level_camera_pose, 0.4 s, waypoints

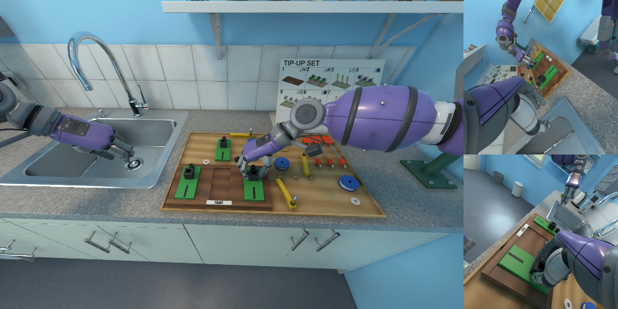R 66 371 299, -1 100 -1, -100 -1 4, 21, tips 15 28 124, 24 64 126, 6 64 125, -10 43 56. L -319 305 308, 2 94 34, -100 1 2, 33, tips 15 -23 124, 24 -71 126, 7 -71 125, -10 -40 66. Base. Head 2 44. Camera 422, 0 69 72, 100 0 0
R517593325499600499400499504021t500500500i500500500m500500500r500500500 L420576327502594534400501502033t500500500i500500500m500500500r500500500 B500500500 E500500

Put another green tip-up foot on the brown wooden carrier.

R517593325499600499400499504025t500498500i500502500m500502500r500499501 L420576327502594535400501502033t500499500i500501500r500499499 E499500
